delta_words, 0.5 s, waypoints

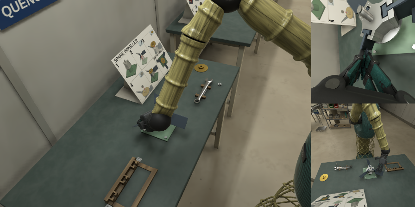R -130 840 747, -38 71 60, 38 71 -60, 3. Camera 949, -6 69 72, 100 8 0

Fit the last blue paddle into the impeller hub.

R right 1 down 5 tipaway 0 close 3
